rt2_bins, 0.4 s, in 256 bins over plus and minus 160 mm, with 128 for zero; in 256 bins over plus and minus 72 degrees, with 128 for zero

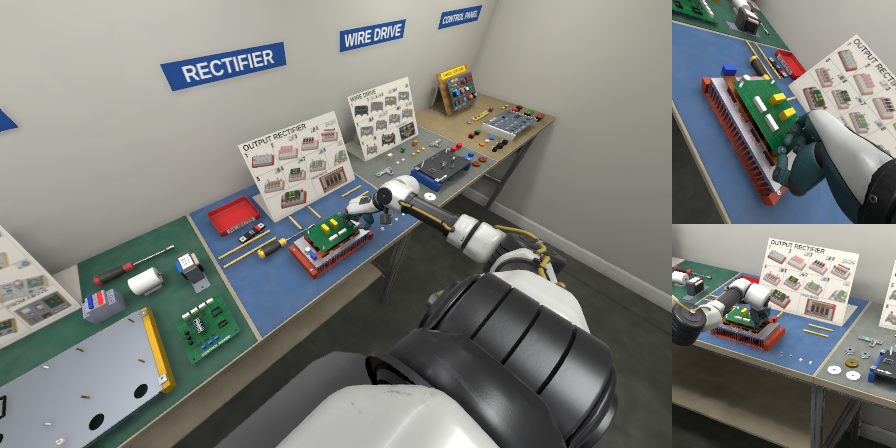R 428 -444 81, 7 4 -100, 86 51 8, 7, tips 17 32 105, 18 63 109, 7 44 70, -10 41 63, -22 40 57. Base. Head -39 48. Camera 52 -56 698, 52 -42 -75, -63 -77 0

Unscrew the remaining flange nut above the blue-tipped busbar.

0 126 127 130 127 128 81 237 128 128 129 128 128 127 128 128 130 128 128 130 129 127 130 128 128 128 128 128
